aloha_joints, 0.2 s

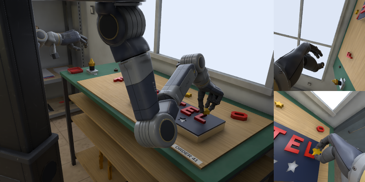R joints 107 27 -81 110 11 -79 28, 382 -462 109, 0 0 -100, 71 -71 0, 15, tips 14 25 125, 24 54 126, 6 55 126, -10 43 56, -22 41 51. L joints 63 21 -53 108 62 -49 -77, 565 209 273, 82 0 -57, -36 78 -51, 22, tips 15 -28 124, 24 -65 126, 6 -65 125, -10 -40 66, -21 -39 60. Torso joints 700. Base. Camera -502 -443 533, 88 28 -39, 31 -95 1
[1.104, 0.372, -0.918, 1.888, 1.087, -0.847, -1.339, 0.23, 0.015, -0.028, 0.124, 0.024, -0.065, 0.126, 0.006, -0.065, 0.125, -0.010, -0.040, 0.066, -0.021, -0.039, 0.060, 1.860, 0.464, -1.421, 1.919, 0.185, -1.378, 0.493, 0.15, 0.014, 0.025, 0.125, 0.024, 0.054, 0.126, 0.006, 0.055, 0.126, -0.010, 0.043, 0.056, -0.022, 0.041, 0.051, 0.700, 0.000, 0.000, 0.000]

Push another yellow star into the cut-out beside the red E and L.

[1.104, 0.372, -0.918, 1.889, 1.087, -0.848, -1.339, 0.23, 0.015, -0.028, 0.124, 0.024, -0.065, 0.126, 0.006, -0.065, 0.125, -0.010, -0.040, 0.066, -0.021, -0.040, 0.059, 1.866, 0.154, -1.305, 2.008, 0.030, -1.413, 0.207, 0.00, 0.017, 0.047, 0.119, 0.021, 0.043, 0.122, 0.005, 0.046, 0.121, -0.010, 0.043, 0.055, -0.021, 0.041, 0.052, 0.700, 0.000, 0.000, 0.000]
